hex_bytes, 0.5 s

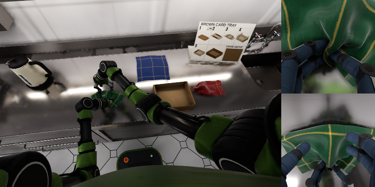R -249 778 465, 0 100 0, 99 0 13, 57, tips 0 -38 145, 12 36 147, -12 36 146. L -245 826 380, -7 90 43, 98 -1 18, 0, tips 0 8 144, 12 -9 146, -12 -5 146. Base. Camera 847, 0 88 48, 100 0 0

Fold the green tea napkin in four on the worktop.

7F782298A7F480A84D8B9800800800800800800800800800800800800800800800FFF800800800800800800800800800800800800
